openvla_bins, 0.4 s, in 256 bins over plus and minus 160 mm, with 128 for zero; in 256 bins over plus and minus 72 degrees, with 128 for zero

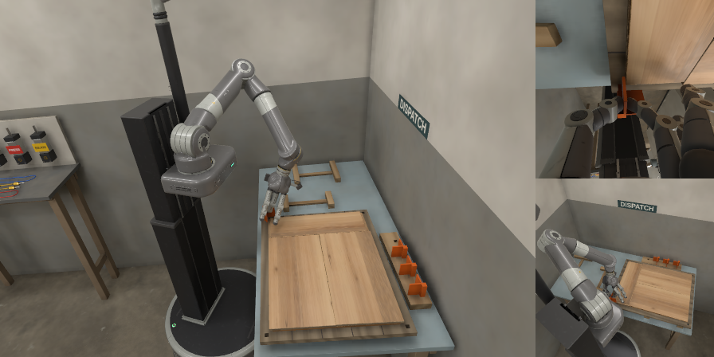R 8 128 1516, -31 86 40, -2 42 -91, 0, tips 0 -12 175, 30 99 175, 0 9 178, -30 100 174. Base. Camera 1041, -9 -84 -53

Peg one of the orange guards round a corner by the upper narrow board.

130 139 134 130 127 129 0 128 128 128 128 128 128 128 128 128 128 128 128 128 128 128
